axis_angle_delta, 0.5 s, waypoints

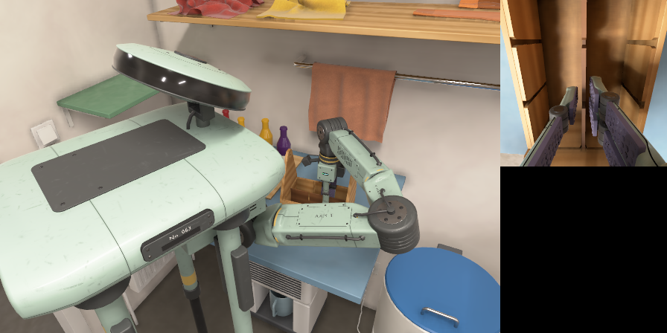R 567 9 74, -1 0 -100, 90 44 0, 14. Base. Camera -157 -571 817, 49 67 -56, 78 -63 -6

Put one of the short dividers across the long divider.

position: 1.3 1.6 5.0; rotation: 0.00 -0.75 -0.67 0.4; gripper: 1.3
base: -0.1 0.0 0.0
